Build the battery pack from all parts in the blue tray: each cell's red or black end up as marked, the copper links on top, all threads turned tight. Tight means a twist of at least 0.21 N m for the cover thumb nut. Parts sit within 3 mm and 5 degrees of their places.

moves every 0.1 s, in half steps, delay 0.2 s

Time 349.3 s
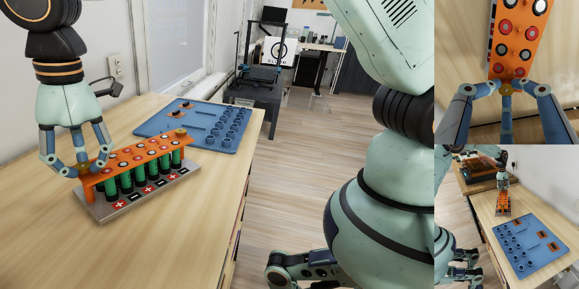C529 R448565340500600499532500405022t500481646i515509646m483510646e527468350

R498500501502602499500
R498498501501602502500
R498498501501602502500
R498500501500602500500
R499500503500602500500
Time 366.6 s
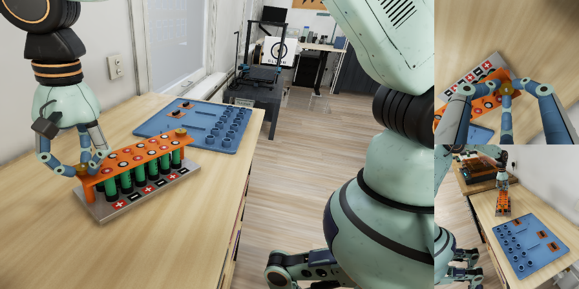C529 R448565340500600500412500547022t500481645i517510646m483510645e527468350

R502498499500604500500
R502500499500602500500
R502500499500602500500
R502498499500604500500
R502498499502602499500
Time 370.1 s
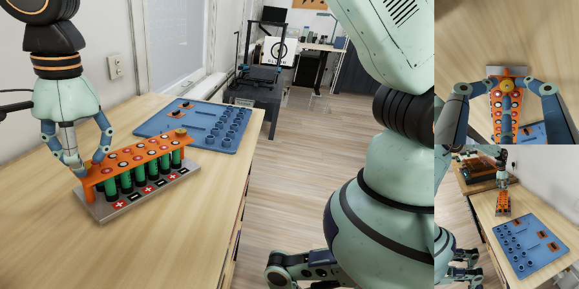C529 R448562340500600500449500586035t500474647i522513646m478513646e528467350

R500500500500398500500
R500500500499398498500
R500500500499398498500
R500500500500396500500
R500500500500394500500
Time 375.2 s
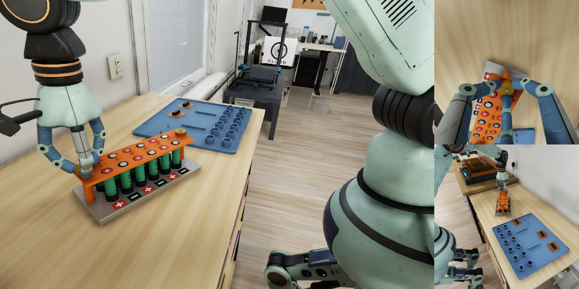C529 R448565340500600500452500588022t500481646i516510646m483510645e527468350

R503498501500602500500
R502498499500602500500
R500500500500604500500
R500500500502604499500
R500500500502602499500
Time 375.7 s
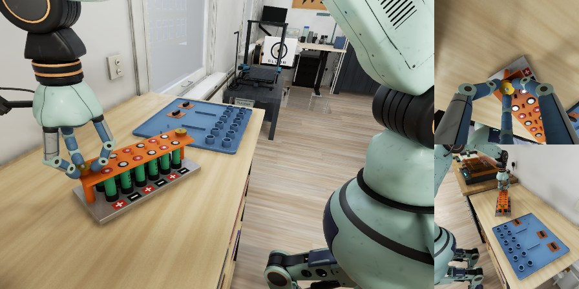C529 R448565340500600499546501589022t500481646i517509646m484510645e527468350

R500500500501590502500
R502498499501570502500
R502498499500546500500
R500500500i486492492m512490493
R500500500500504500500
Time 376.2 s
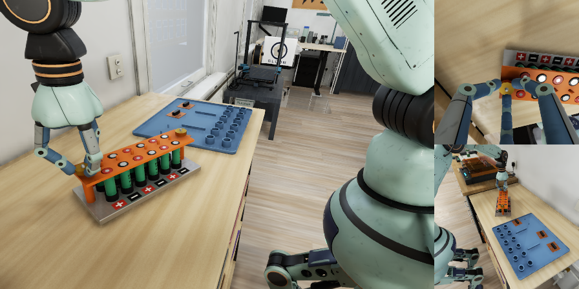C529 R448565340500600500594500534022t500481646i517509646m484510645e527468350

hold
hold
R500498500500496500500t500506498i493496497m506495497
R500498500500490500500t500499500i500499500m501500500
R500490500500480500500t500498500i502501500m498501500
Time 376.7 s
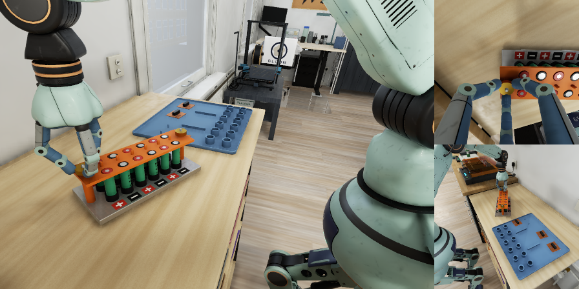C529 R448565340500600500594500534022t500481646i517509646m483509646e527468350

R500484500500466500500t500496500i504502500m497502500
R500488500500436500500
R500496500500410500500t500497500m498502500
R500500500499398498500t500498500i502501501m498502501
R500500500499396498500
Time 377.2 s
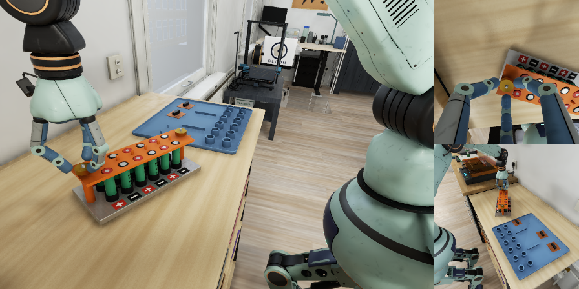C529 R448563340499600500568500574031t500476647i520511646m480511646e528467350

R500500500500396500500t500499500i501501500
R502500499500396500500i501501500
R500500500500396500500
R500500500500398500500m499500500
R500500500500396500500
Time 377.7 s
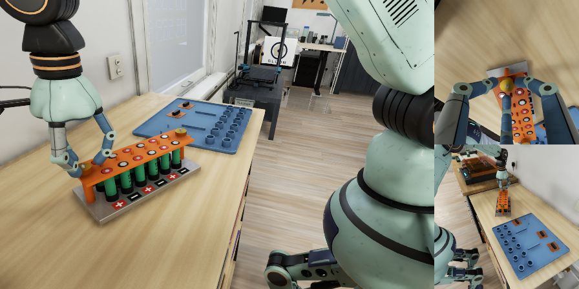C529 R448562340500600500476500597034t500475646i522513646m479512647e528467350

R500500500500396500500
R500500500499394498500
R500500500499396498500
R498500501500398500500
R500500500500396500500
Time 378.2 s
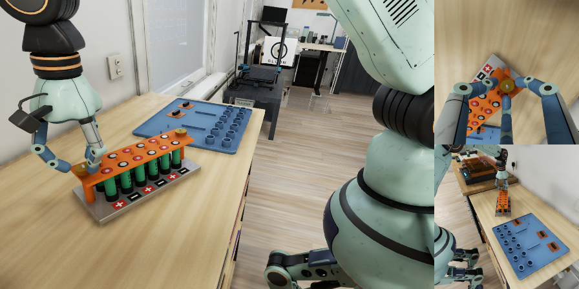C529 R448563340500600500406500534035t500475646i522513646m478512647e528467350

R500500500500396500500
R500500500500396500500
R500500500499396498500
R500500500499396498500
R500500500500396500500
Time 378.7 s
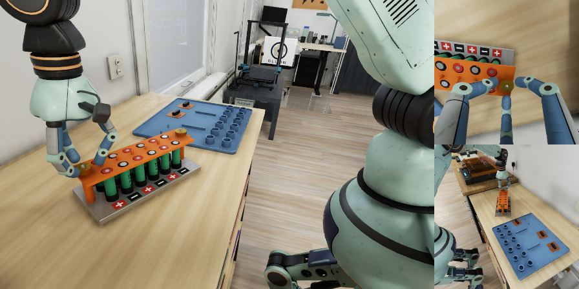C529 R448562340500600500420500440035t500475646i522513646m478512647e528467350

R500500500500396500500
R500500500500396500500
R500500500500396500500
R500500500500396500500
R500500500500396500500
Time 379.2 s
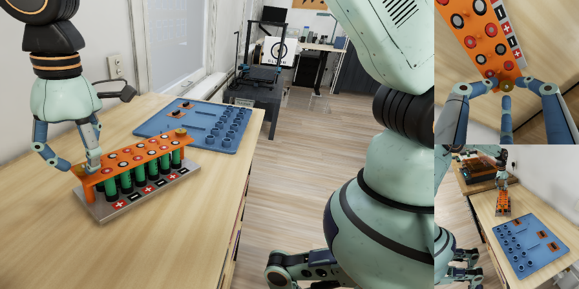C529 R448563340500600500506500400035t500475646i522513646m478512647e528467350

R500500500500398500500
R500500500500398500500
R500500500500396500500
R500500500500398500500
R500500500500418500500
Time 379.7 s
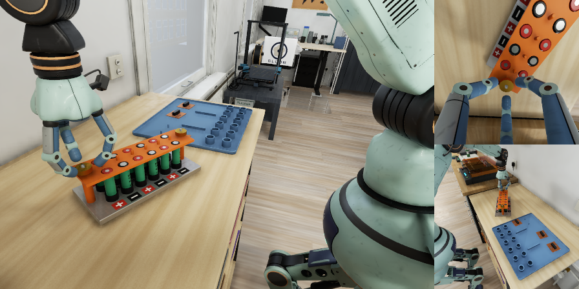C529 R448562340500600500587500451035t500475646i522513646m478512647e528467350

R500500500500440500500
R500500500500470500500
R500500500500490500500
hold
hold
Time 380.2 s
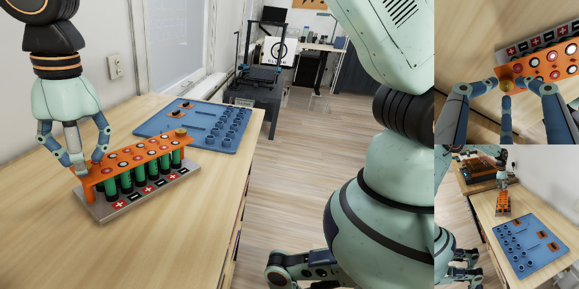C529 R448563340500600500600500495035t500475646i522513646m478512647e528467350

hold
hold
hold
R500502500
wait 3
R500508500500502500500t500505500i496498500m505498500
R500516500500504500500
R500512500500506500500t500505500i496498500m505498500
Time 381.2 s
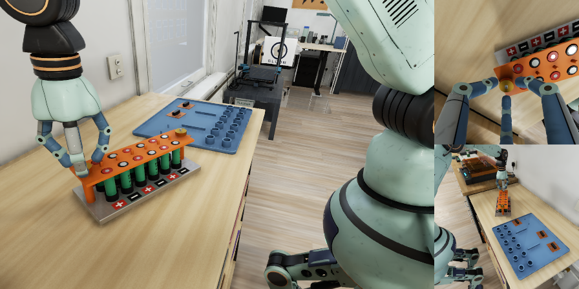C529 R448563340500600500600500495033t500476647i522512647m479512647e528467350

R500506500500506500500t500504500i496498500m504498500
R502502499500506500500t500502499i497499499m504497498
R502502499500510500500t500507497i492495496m510494495
R500502500500522500500t500512494i486492492m515491491
R500500500500540500500t500509496i490496495m510494495
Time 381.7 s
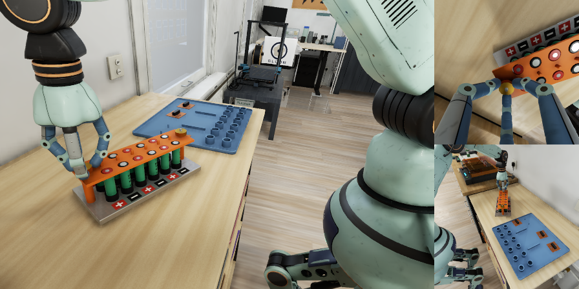C529 R448565340500600500599500488023t500480646i517509646m484510646e527468350

R500500500500570500500
R501500502500594500500
R501500502500604500500i490495495m510493495
R500500500500606500500t500510495i488494494m512492493
R500500500500608500500t500511495i487493493m514491492
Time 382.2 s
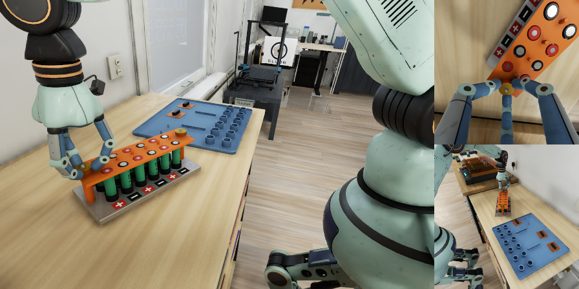C529 R448565340500600500561500421022t500481646i517509645m484510646e527468350

R500500500500608500500i486493493m514490492
R500500500500608500500t500511495
R500500500500608500500
R501500502500608500500
R500500500500608500500
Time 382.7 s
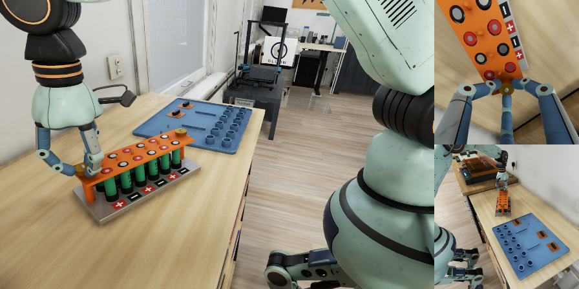C529 R447565340500600500464500407022t500481646i516509645m484510646e527468350

R500500500500608500500
R502500499500608500500
R502500499500608500500
R500500500500608500500
R500500500500608500500
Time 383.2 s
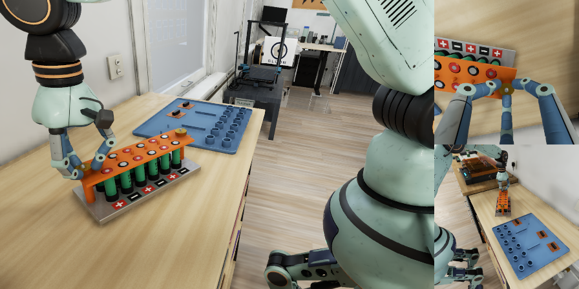C529 R448565340500600500404500472022t500481646i516509645m484510646e527468350

R500500500500608500500
R500500500500608500500
R502500499500608500500
R502500499500608500500
R500500500500608500500t500509496i488494494m511491494
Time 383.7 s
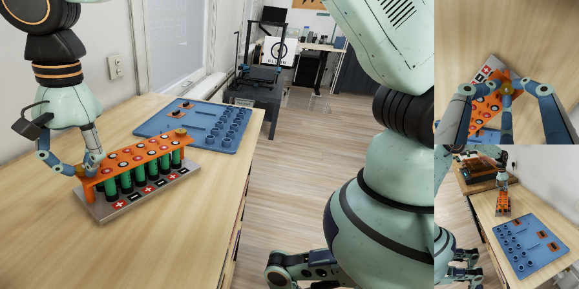C529 R448565340500600500426500567022t500481646i517509645m484510646e527468350

R500500500500608500500t500510496i486494493m512490493
R500500500501604502500t500507497i489497495m508491495
R500500500501584502500t500509496i487497494m508489494
R500500500500560500500t500510495i484497493m509488493
R500500500500534500500t500512495i482497492m510486493
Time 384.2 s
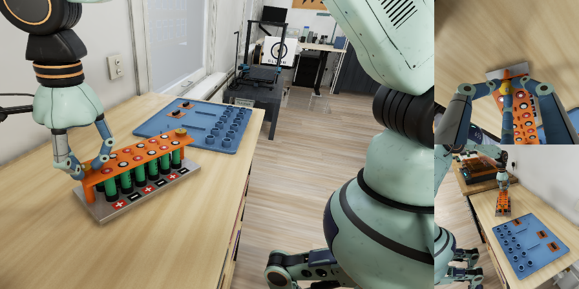C529 R448565340499600500511500599022t500481646i519507645m486512646e527468350

hold
Rm509485493
Ri481498492
R500500500500504500500t500514493i478497490m512483490
R500502500500516500500t501522488i469492482m521478483
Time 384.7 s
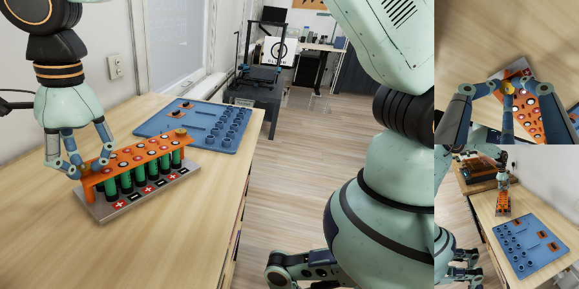C529 R448565340499600500525500597022t500481646i518507645m486512646e527468350

R500502500500532500500t501523487i468491480m522477481
R500502500500546500500t501523487i468491480m522476481
R500502500500556500500t501523487i468492480
R502502499500558500500t501523487i468494481m522474480
R502500499500552500500t501523487i467496481m521472479
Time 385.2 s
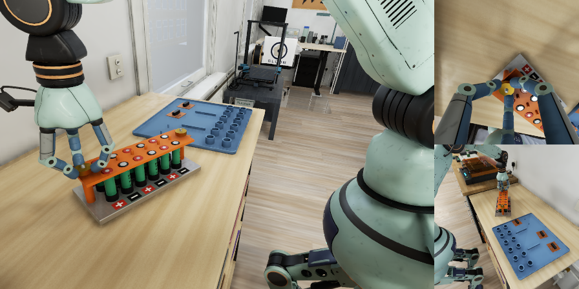C529 R447565340499600500554501584020t500482645i517504644m487514645e527468350

R502500499499532498500
Rt501523487i467498481m519469479
R502500499500504500500t501523487i466498481
Rt501523487m519468479
R502500499502500499500t501518491i474493485m519478484
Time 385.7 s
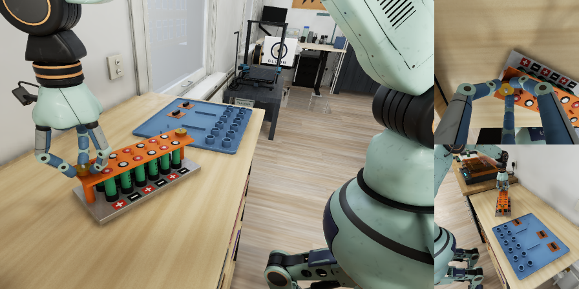C529 R448565340500600499573501568020t500481645i517506645m485510645e527468350

R500500500500484500500t500506497i490498496m508495496
R500500500500468500500t500499500i501500500m501503500
R500500500500468500500t500497500i502501500m499504500
R500498500500472500500t500497500i502501500m499504500
R500490500500470500500m500504500
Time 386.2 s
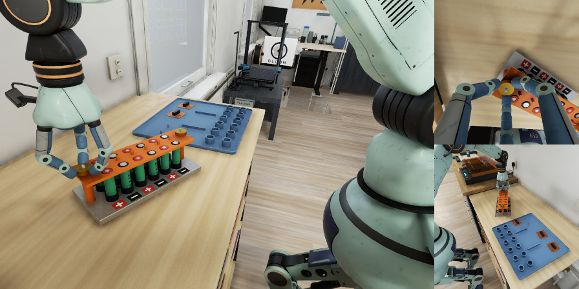C529 R448565340500600500557500582026t500478646i519508645m483512646e527468350

R500482500500470500500m501503500
R500486500500480500500i501500500m499502500
Rt500499500i502502500m497500500
Rt500498501i502503501m496499501
Ri502503501m496498501
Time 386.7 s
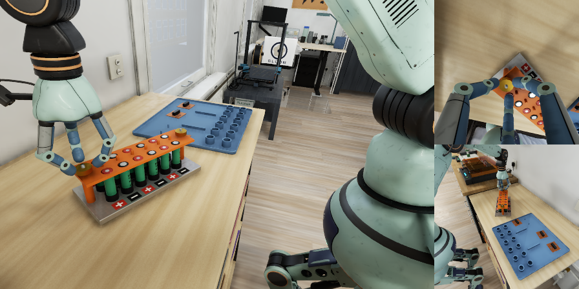C529 R448563340500600500542500591031t500476646i521509645m481515646e528467350

R500500500500496500500i500502500m498498500
R500500500500478500500t500504499i495498499m505496498
R500500500500456500500t500501500i500501500m500499500
R500500500500428500500t500505498i495498498m505497498
R500500500500404500500t500499500i501501501m498501501
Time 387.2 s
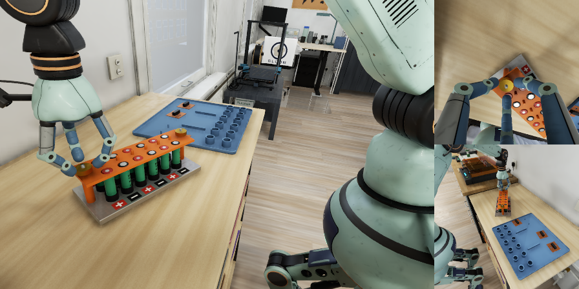C529 R448563340500600500526500597028t500477646i519511646m481511646e528467350

R500500500500396500500t500499501
R501498502500402500500
R503486510500436500500
R506476525499468498500
R513478559499476498500
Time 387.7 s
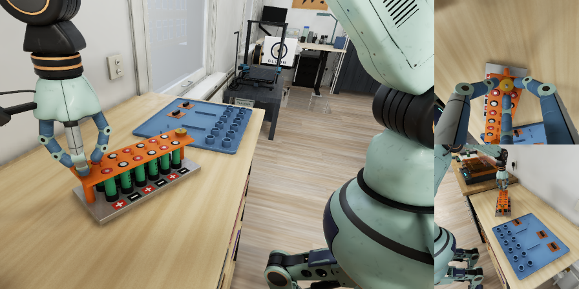C529 R448561341499600500444500583030t500477647i520511646m480512646e529466351

R518488589500470500500
R521494603500466500500
R521500605500466500500
R521504603500466500500
R522506600502464499500
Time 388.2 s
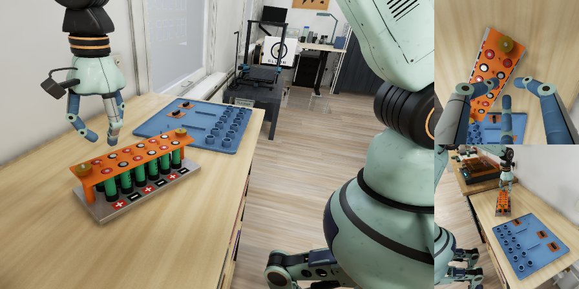C529 R453558363499600499424500565031t500477647i520511646m480512646e533462360

R522506600502464499500
R521506603500466500500
R521508603500466500500
R520508601502466499500
R520508601502464499500
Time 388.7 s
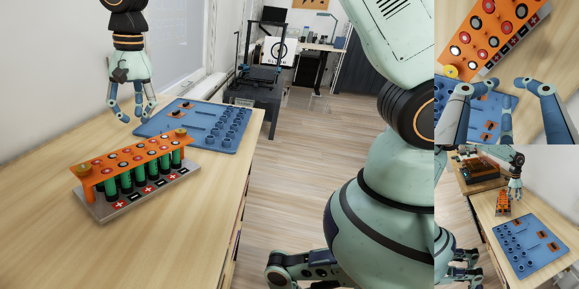C529 R460560394499600499406500534031t500477647i520511646m480512646e536462370

R520508601502464499500
R520510601500466500500
R521510598500466500500
R522512600502466499500
R520510601502466499500
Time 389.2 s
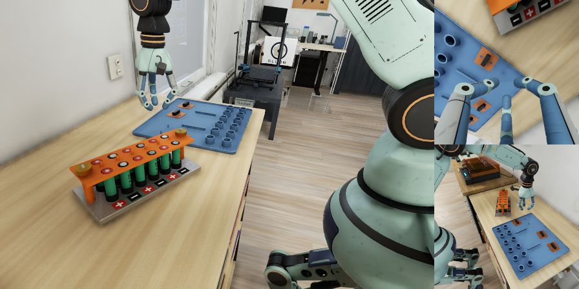C529 R466563422500600499400500501031t500477647i520511646m480512646e536466382

R521512603500464500500
R520512601500464500500
R520514601502466499500
R520514601502466499500
R520516601501466502500
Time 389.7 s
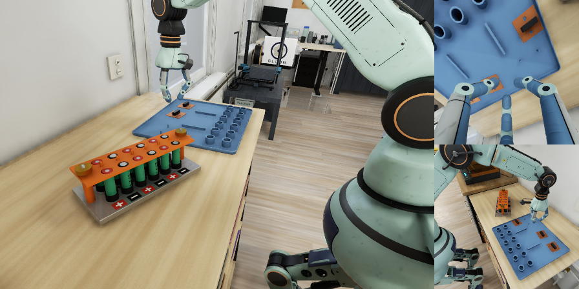C529 R471566447500600499404500472031t500477647i520511646m480512646e535475396

R522518600501466502500
R522522600502466499500
R518526593502466499500
R513534567500474500500
R509538539501484502500
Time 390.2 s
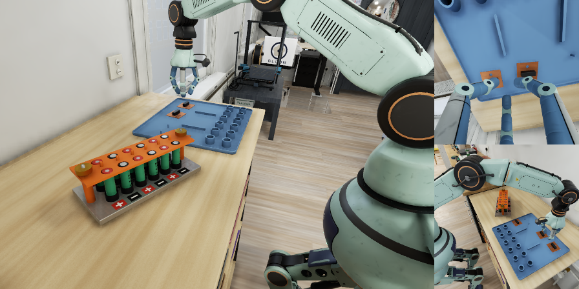C529 R477572476500600499420500440031t500477647i520511646m480512646e534492412

R503528516503492501500
R499514504
R500506500
R500502500
hold
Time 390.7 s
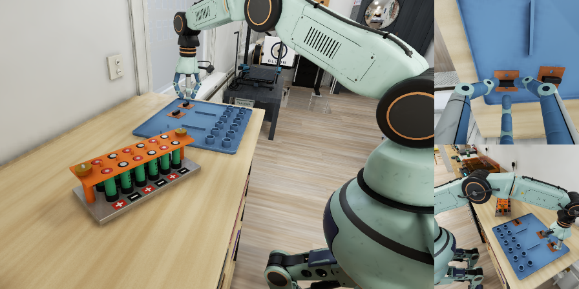C529 R478577480500600500423500436031t500477647i520511646m480512646e534498415

hold
hold
R500510500
R498520501
R498522501
R498518501
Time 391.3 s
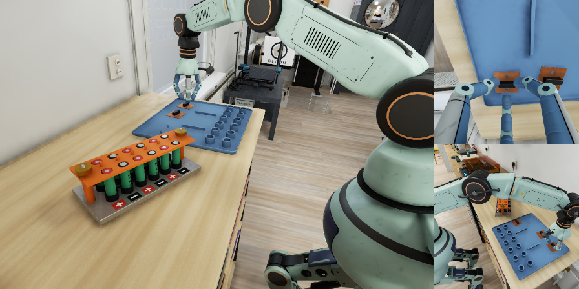C529 R478580480500600500423500436031t500477647i520511646m480512646e534499415

R499514498
hold
hold
hold
R500502500t500506500i496498500m504498500
hold
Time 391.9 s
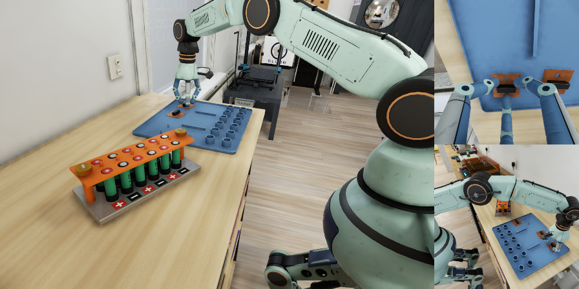C529 R478582480500600500423500436031t500477647i520511646m480512646e533500416

R500502500t500506500i496498500m504497500
Rt500506500i496497500m504497500
Rt500506500i496497500m504497500
Rt500504500i496497500m502499500
Rt500500499i495498500m500500499
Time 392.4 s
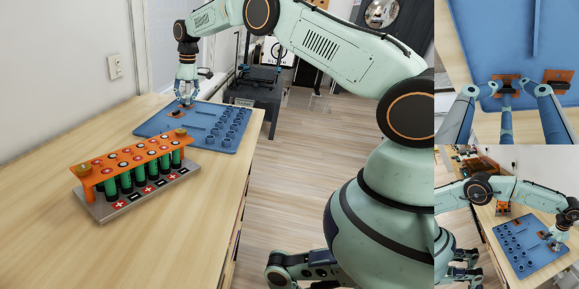C529 R478583480500600500423500436017t500486647i514508647m484509647e533500416

Ri495498500m500500499
Ri494497499
Ri494497499
Ri494497499
Ri496499499
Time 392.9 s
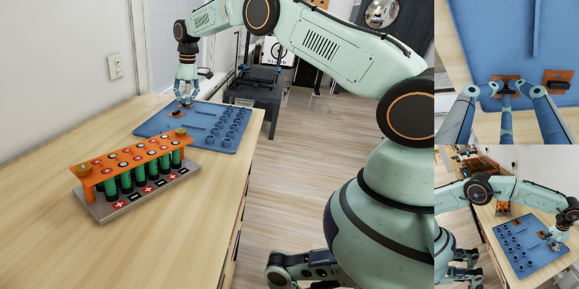C529 R478583480500600500423500436013t500486646i509504647m483510647e533500416

R500498500t500503499i495498497m505497498
R500494500m506497498
R500484500
R500476500
R500478500
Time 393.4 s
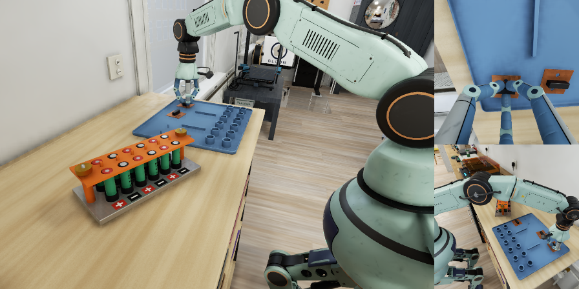C529 R478581480500600500423500436010t500487646i508502646m483509647e534500415

R501486502
R501492502
hold
hold
hold
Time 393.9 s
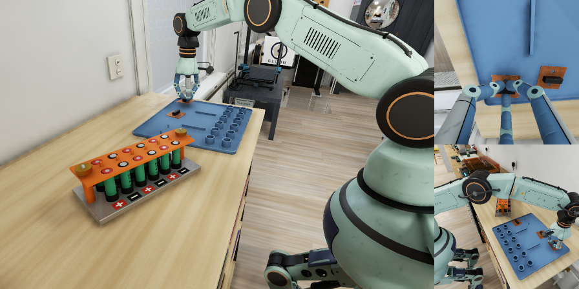C529 R478578480500600500423500436010t500487646i508502646m483509647e534499415

R498486488500496500500
R495470472500490500500
R492464442500482500500
R487466414498476501500
R486468399498474501500
R486472397501474502500
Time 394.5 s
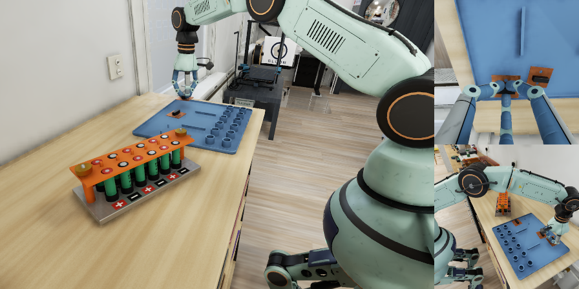C529 R476572471500600500430500429010t500487646i508502646m483509647e534486407

R486478399501474502500
R484480400498472501500
R484480400498472501500
R486480399500474500500
R486480399500474500500
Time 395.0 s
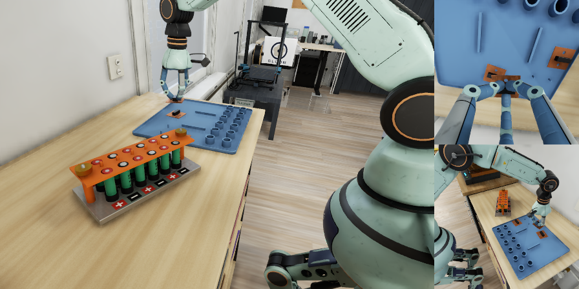C529 R472565443498600500450499413010t500488646i508502646m483509647e537470391

R484482398498474501500
R484484400498474501500
R486484397499472503500
R484484398499472503500
R484484398500474500500
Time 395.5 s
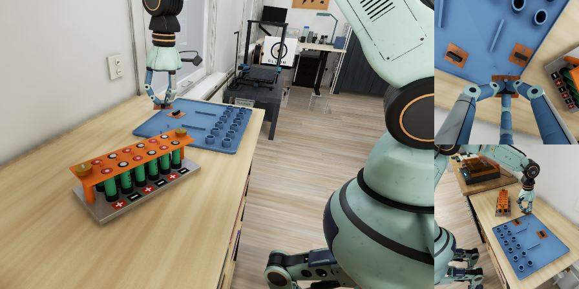C529 R467560412497600500476499403010t500488646i508502646m483509647e540461377

R484484398500474500500
R486486397501474502500
R486486399499474503500
R486488397498474501500
R484490398501474502500
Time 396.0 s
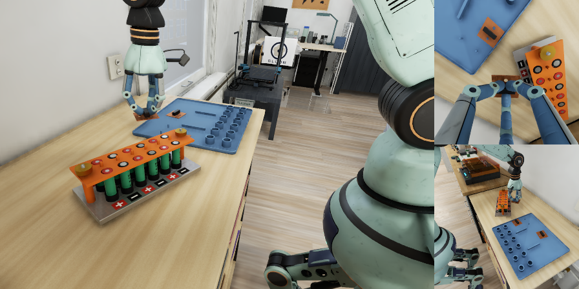C529 R463556386496600500499500400010t500488646i508502646m483509647e542456366

R484492400501474502500
R484496400499474503500
R485502402498474501500
R489516426500480500500
R493528458500488500500
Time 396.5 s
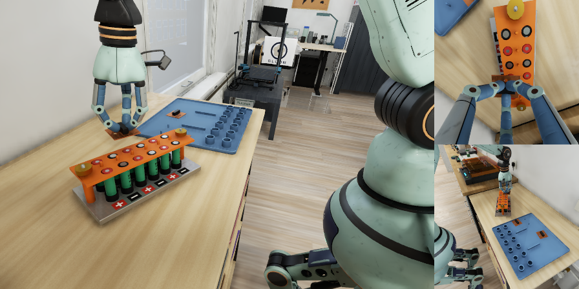C529 R458555358495600499524501403010t500488646i508502646m483509647e541456357

R496524482498494501500
R499512496
R502506499
hold
hold
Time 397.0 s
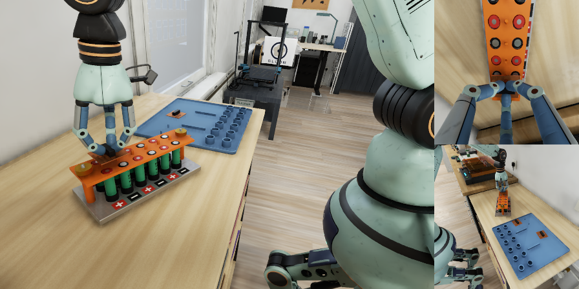C529 R457559350495600499532500405010t500488646i508502646m483509647e538458355

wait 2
R499504503
R497510503
R498512501
R500512500
R500512500
